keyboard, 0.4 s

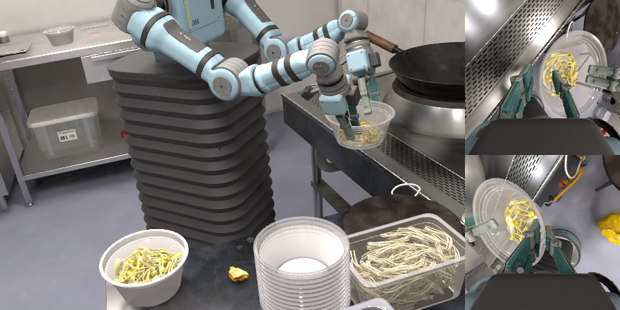R 224 517 1092, 30 91 29, -47 41 -79, 7. L 300 513 1215, 8 88 -48, -47 -39 -79, 36. Camera 1409, -5 45 89, 99 12 0

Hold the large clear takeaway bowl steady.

R> x2 L> x29
